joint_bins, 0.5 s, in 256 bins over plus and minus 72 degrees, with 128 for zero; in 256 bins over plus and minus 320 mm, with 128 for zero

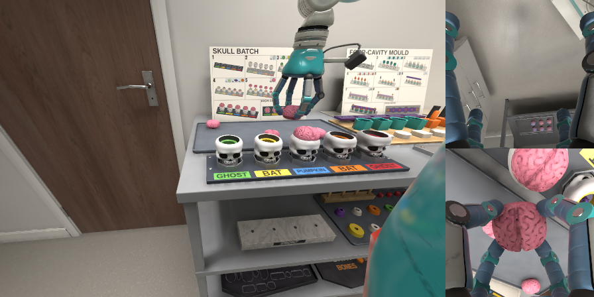R joints 20 107 -24 128 100 -75 -9, 306 -437 120, 1 0 -100, 70 71 1, 46, tips 0 -29 123, 29 0 123, 0 30 123, -30 0 123. L joints 91 88 -69 110 -69 99 -46, 396 370 265, 0 0 -100, 0 -100 0, 126, tips 0 73 123, 73 0 123, 0 -73 123, -73 0 123. Torso joints 473. Base. Head -41 29. Camera 145 -61 214, 66 -58 -48, -66 -75 0

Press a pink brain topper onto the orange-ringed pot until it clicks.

133 176 78 143 145 178 155 63 128 128 128 128 128 128 128 128 128 128 128 128 128 128 128 128 128 128 128 255 128 128 128 128 128 128 128 128 128 128 128 128 128 128 128 128 128 128
